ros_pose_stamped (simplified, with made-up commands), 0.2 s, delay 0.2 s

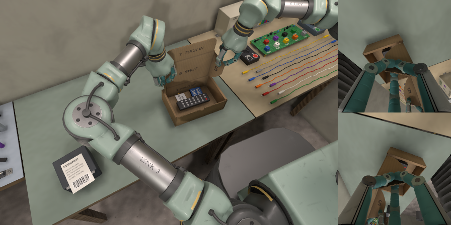R 547 -77 189, 9 20 -98, -97 22 -5, 0, tips 0 -7 145, 6 2 145, -8 5 147. L 548 169 188, 9 -20 -98, 98 21 4, 0, tips 0 8 146, 6 -2 145, -8 -5 147. Base. Camera 88 348 763, 48 -21 -85, -39 -92 1
right_pose: {position: {x: 0.5472, y: -0.0773, z: 0.1892}, orientation: {x: -0.623, y: 0.774, z: 0.048, w: 0.097}}
right_gripper: {position: 0.0000}
right_thumb: {thumb_x: 0.0000, thumb_y: -0.0070, thumb_z: 0.1453}
right_index: {index_x: 0.0064, index_y: 0.0021, index_z: 0.1455}
right_middle: {middle_x: -0.0084, middle_y: 0.0053, middle_z: 0.1465}
left_pose: {position: {x: 0.5479, y: 0.1685, z: 0.1881}, orientation: {x: 0.625, y: 0.773, z: -0.050, w: 0.096}}
left_gripper: {position: 0.0000}
left_thumb: {thumb_x: 0.0000, thumb_y: 0.0075, thumb_z: 0.1456}
left_index: {index_x: 0.0063, index_y: -0.0018, index_z: 0.1453}
left_middle: {middle_x: -0.0081, middle_y: -0.0055, middle_z: 0.1469}
base: {forward: 0.0000, left: 0.0000, turn_left: 0.000}

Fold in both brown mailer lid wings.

right_pose: {position: {x: 0.5395, y: -0.0632, z: 0.1830}, orientation: {x: -0.504, y: 0.852, z: 0.074, w: 0.124}}
right_thumb: {thumb_x: 0.0000, thumb_y: 0.0034, thumb_z: 0.1398}
right_index: {index_x: -0.0085, index_y: -0.0052, index_z: 0.1357}
right_middle: {middle_x: 0.0086, middle_y: -0.0049, middle_z: 0.1355}
left_pose: {position: {x: 0.5392, y: 0.1546, z: 0.1819}, orientation: {x: 0.506, y: 0.850, z: -0.077, w: 0.122}}
left_thumb: {thumb_x: 0.0000, thumb_y: -0.0037, thumb_z: 0.1393}
left_index: {index_x: -0.0088, index_y: 0.0048, index_z: 0.1354}
left_middle: {middle_x: 0.0089, middle_y: 0.0048, middle_z: 0.1358}
base: {forward: 0.0001, left: 0.0001, turn_left: 0.000}
